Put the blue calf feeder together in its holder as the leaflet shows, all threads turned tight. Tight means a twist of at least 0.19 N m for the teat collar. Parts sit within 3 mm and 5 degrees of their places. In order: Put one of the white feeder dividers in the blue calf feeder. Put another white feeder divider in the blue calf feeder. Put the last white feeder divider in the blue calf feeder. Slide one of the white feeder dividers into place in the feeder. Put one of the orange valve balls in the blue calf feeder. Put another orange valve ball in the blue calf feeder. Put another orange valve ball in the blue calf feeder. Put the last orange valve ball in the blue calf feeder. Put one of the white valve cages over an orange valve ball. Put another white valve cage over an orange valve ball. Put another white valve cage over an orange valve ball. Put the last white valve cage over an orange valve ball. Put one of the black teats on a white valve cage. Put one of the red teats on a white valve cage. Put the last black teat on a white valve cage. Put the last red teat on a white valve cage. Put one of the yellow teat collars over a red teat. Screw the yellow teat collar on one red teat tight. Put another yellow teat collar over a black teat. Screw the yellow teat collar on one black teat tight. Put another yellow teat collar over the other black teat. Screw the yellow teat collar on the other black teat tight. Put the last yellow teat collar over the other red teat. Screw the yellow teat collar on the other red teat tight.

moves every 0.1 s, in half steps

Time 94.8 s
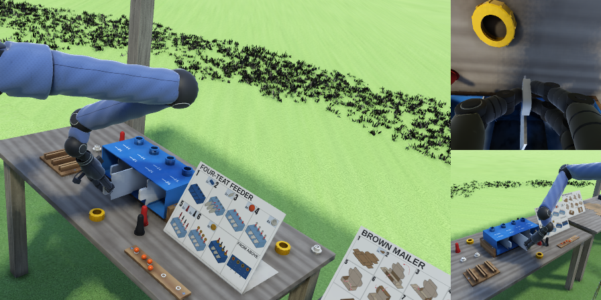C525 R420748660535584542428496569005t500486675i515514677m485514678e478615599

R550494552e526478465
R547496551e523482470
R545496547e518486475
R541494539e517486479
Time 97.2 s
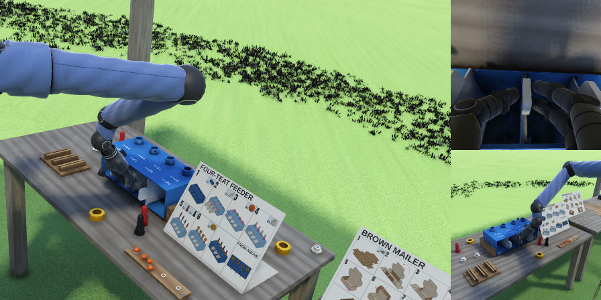C525 R437748677535583543428495569020t500478676i515520678m485521678e484609592

hold
Rt500499501
hold
hold
R488490488
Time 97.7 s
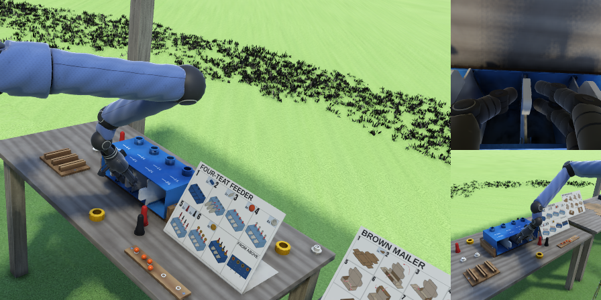C525 R437748677535583543428495569026t500475677i515523678m485523678e484609592

R479480475
R475466460
R480458443498500500500e511480480
R504458430494502499500
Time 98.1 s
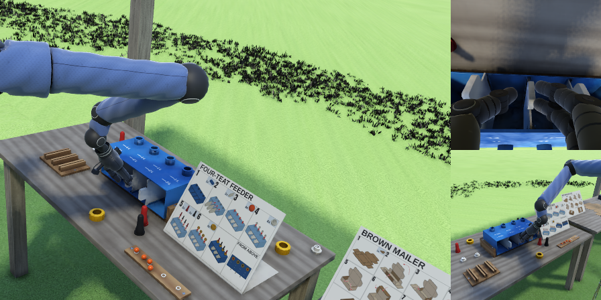C525 R433742668535584543427495569026t500475677i515523678m485523678e486607589

R534464429494504499500
R557474431492504499500e543478419
R565480440492502501500e540472414
R549486457494502501500e529482432
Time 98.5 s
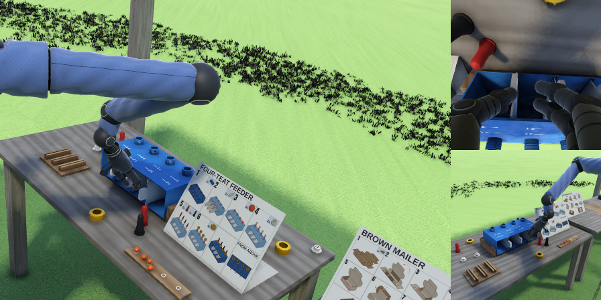C525 R445736653535586537429498570026t500475677i515523678m485523678e494601574

R532488474496502499500e515494457
R512492488e509496480
hold
hold
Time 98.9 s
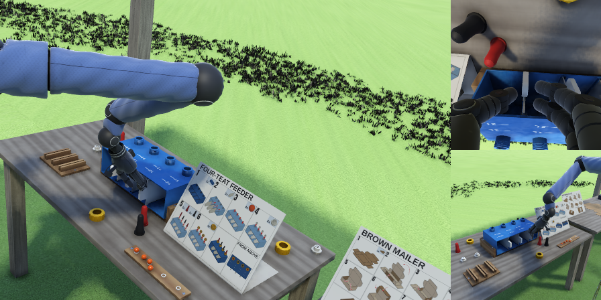C525 R448735650535586536429500571026t500475677i515523678m485523678e496600569

R498498498
hold
hold
R502506502
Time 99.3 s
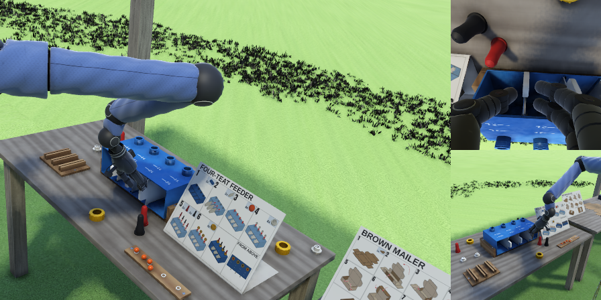C525 R448736650536586536429500571026t500475677i515523678m485523678e496600569

R505516507
R511530514
R513538518
R515538516
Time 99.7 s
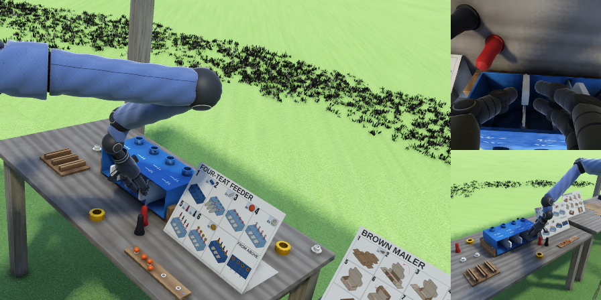C525 R451742653536586535430500571026t500475677i515523678m485523678e495604570

R512532512e498512502
R508522509e498508502
R503512506
hold
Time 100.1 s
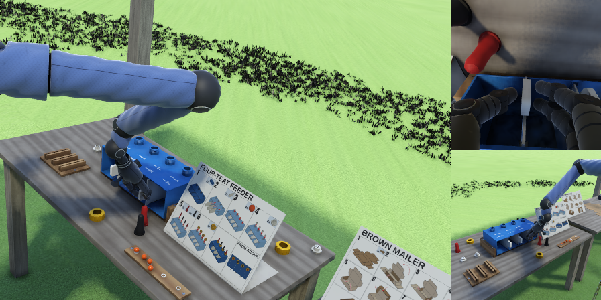C525 R453748656536586535429500571026t500475677i515523678m485523678e494606571

hold
hold
Rt500505500i500497501m500496500
Ri500496501m500495500
Rt500506500i500496500
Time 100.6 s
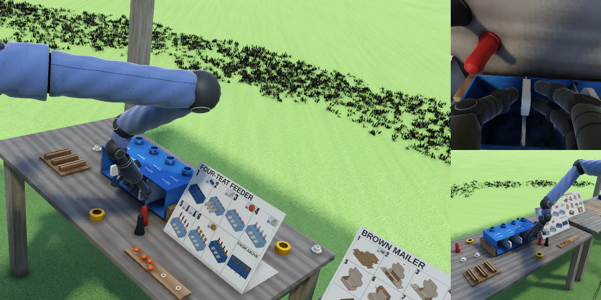C525 R453748656536586536429500571020t500478677i515522678m485521678e494606571

Rt500506500i500494500m500495500
Rt500505500i500494500m500495500
Rt500505500i500495500m500495500
Rt500503500i500494500m500495500
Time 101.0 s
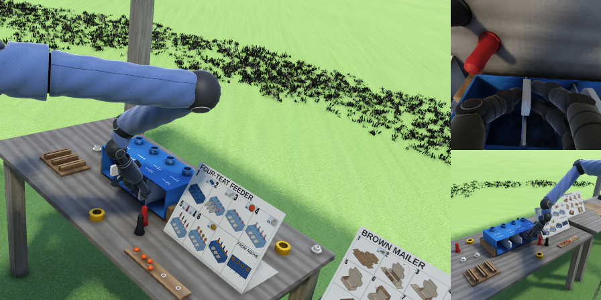C525 R453748656536586536429500571010t500484677i515516678m485516678e494606571

Rt500506497i500496498m500497498
Rt500516493i500488495m500489495
R498498500t500525487i500481491m500482492
Rt500527486i500479491m500480491
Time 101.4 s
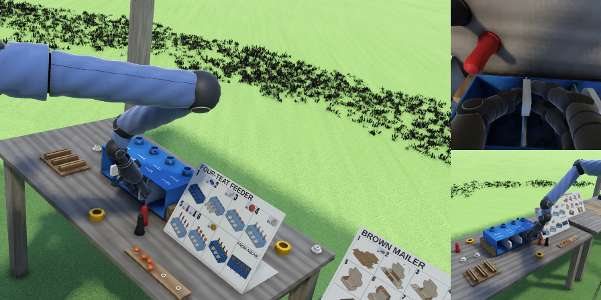C525 R453749656536586536429500571006t500486676i515514678m485514678e494606571

R498496500i500479490m500479491
R500496502
R503496506
R505496507
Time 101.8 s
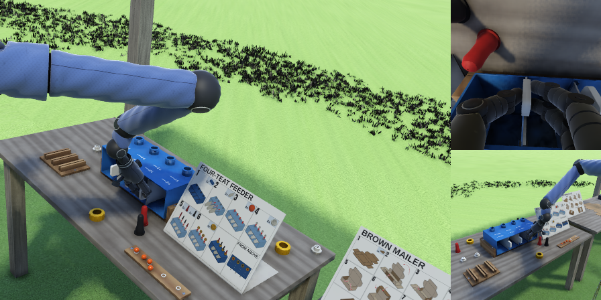C525 R454748657536586536429500571005t500486676i515514678m485514677e494606571

R505496505
R503496504
R500496502
hold
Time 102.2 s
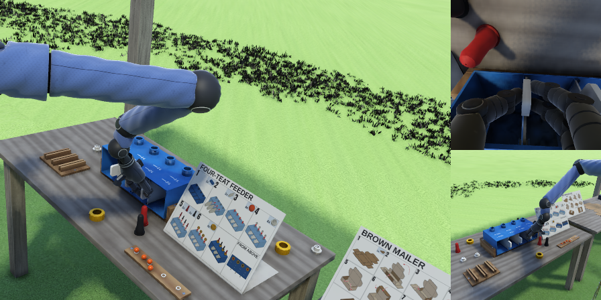C525 R455748658536586536429500571005t500486676i515514678m485514677e495606571

R498498500
Rt500520490i500484493m500485493
R498496498t500507497i500494498m500495498
Rt500499500i500501500m500501500
Rt500498500i500502500m500502500
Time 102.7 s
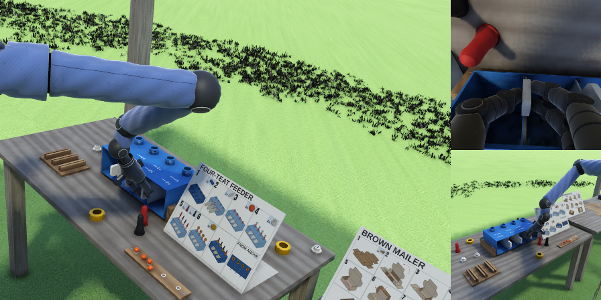C525 R455748658536586536429500571008t500485676i515515678m485515678e495606571

Rt500497500i500503500m500503500
Rt500496500i500504500m500504500
Rt500492500i500507500m500507500
Rm500505500
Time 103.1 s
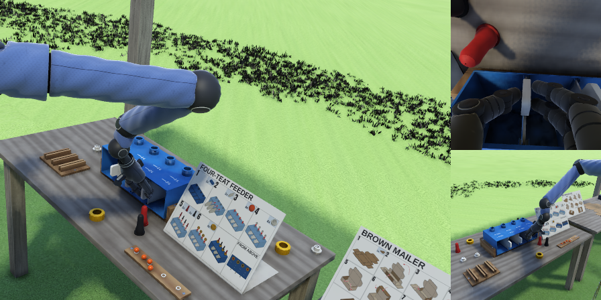C525 R455748658536586536429500571017t500480677i515520678m485520678e495606571

hold
hold
Rm500501500
hold
hold
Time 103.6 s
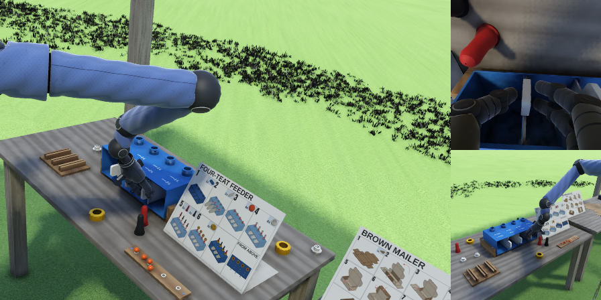C525 R455748658536586536429500571026t500475677i515524678m485523678e495606571

R493492493
R485488486
R476480480
R471472473
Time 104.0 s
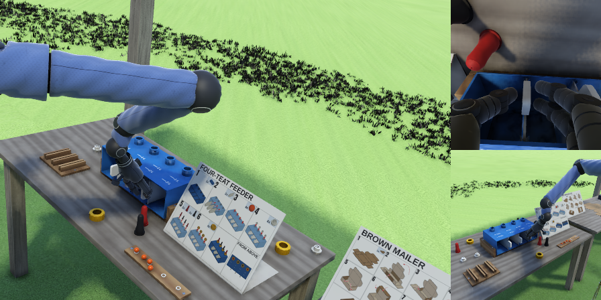C525 R453746655536586536429500571026t500475677i515524678m485523678e495605570

R471462473e503486493
R474458476e505480495
R481464485
R490474492
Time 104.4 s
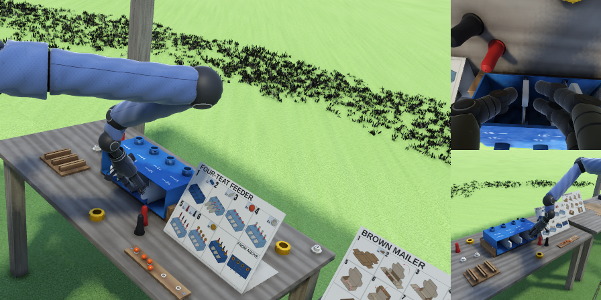C525 R448739650536586536429500571026t500475677i515524678m485523678e495602569

R495484497
hold
hold
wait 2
Rt500497501i500503501m500503501
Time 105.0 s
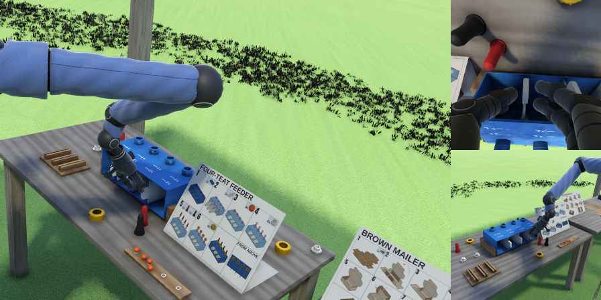C525 R448737650536586536429500571026t500475677i515524678m485523678e495601569

Rt500481506i500519505m500519505
Rt500456506i500540505m500543505
Rt500446501i500557500m500552501
Rt500452494i500545496m500548495
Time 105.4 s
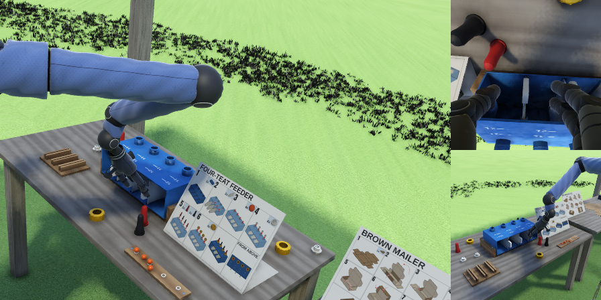C525 R448737650536586536429500571102t500436683i515560684m485561684e495601569

Rt500473494i500530494
Rt500487496m500515496
Rt500495498
hold
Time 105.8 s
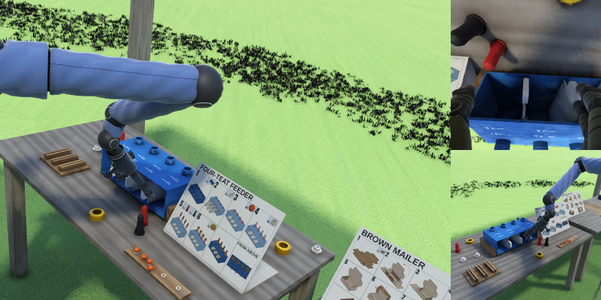C525 R448737650536586536429500571152t500409677i515590678m485590678e495601569

R499498494498498500500t500508500i500492500m500491500
R501498484496494503500t500512500i500489500m500488500
R505502469495486505500t500511500i500489500m500489500
R508506452493476507500t500509499i500490499m500489499e532510391
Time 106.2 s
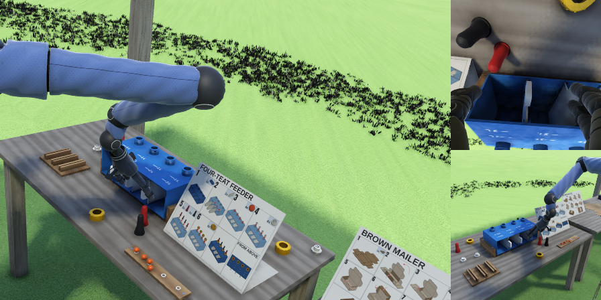C525 R449738647532588535426501567137t500419677i515579679m485579678e498601563

R511508437490470510500t500507499i500490499m500489499e532516367
R516506430488468510500t500506500i500490500m500489500
R515508432487468508500t500506500i500489500m500488500
R513510435487468508500t500507500i500488500m500487500
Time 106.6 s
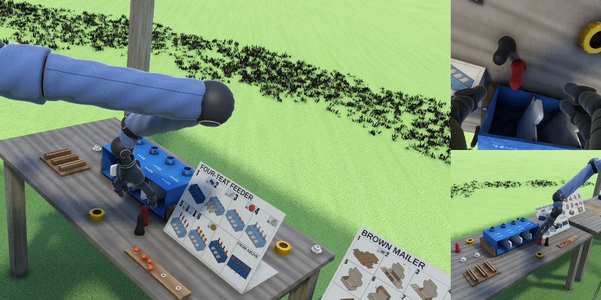C525 R452740633519593533412501548116t500427677i515567678m485565678e503602538

R513510435485468509500t500508500i500489500m500488500
R515510432485468507500t500508500i500488500m500488500
R514510431485468505500t500509500i500488500m500488497
R515510432485468505500t500509500i500488497m500488493
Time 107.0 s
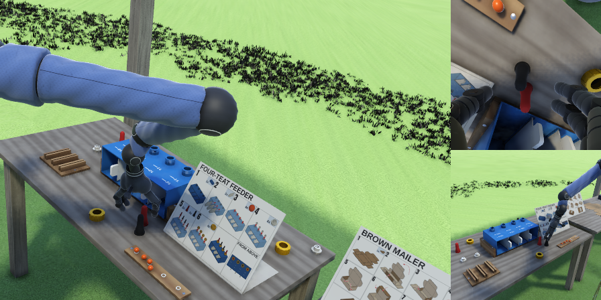C525 R455743618507596525403500525091t500437677i515552678m485550677e504601522

R515510434482468503500t500509500i500488491m500488488e501502449
R513510435482468501500t500509500i500487485m500487485
R513510435484468501500t500509500i500488485m500489489
R513510435484468501500t500511493i500490490m500489494
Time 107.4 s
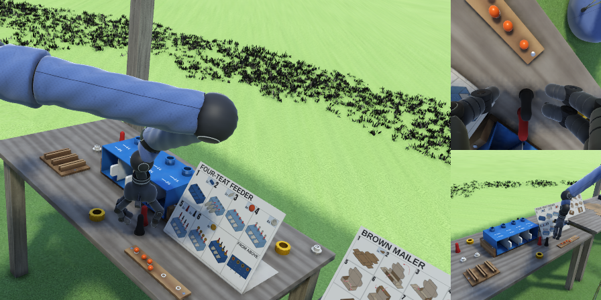C525 R458746605501599516400500504066t500447677i515537667m485535663e504601512

R511510435484470499500t500512488i500490496m500491498
R509510437483472497500t500512484i500494499m500494499
R507506448485476496500t500512488i500495500m500495500
R506504464489482498500t500510493i500496500
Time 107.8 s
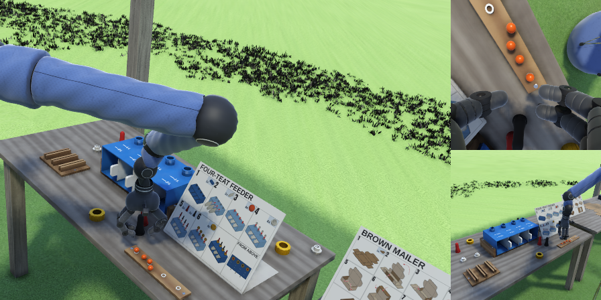C525 R461749590499600503402500479039t500464661i515526660m485525660e503601508

R503502481494490499500t500508497
R501498492t500506499
Rt500505500
Rm500499500
